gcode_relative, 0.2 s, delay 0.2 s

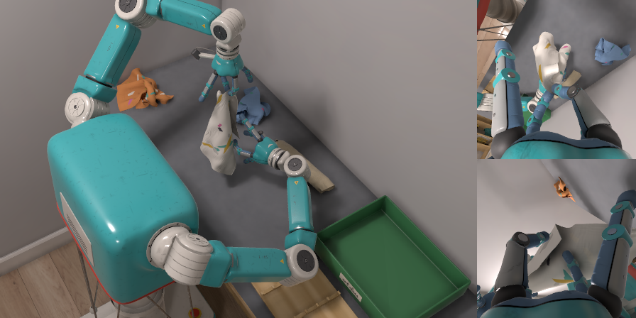R 440 70 148, -25 96 -10, -97 -25 -1, 34, tips 0 -24 123, 95 0 110, 0 23 123, -92 0 112. L 405 96 345, -1 0 -100, 2 100 0, 0, tips 0 -1 121, 83 0 119, 0 -14 122, -75 0 122. Base. Camera -270 -937 1484, 37 53 -76, 83 -55 2

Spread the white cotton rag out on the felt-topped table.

T1 G91 G1 X-2.2 Y8.4 Z0.6 A0.0 B0.0 C0.0 S34.2
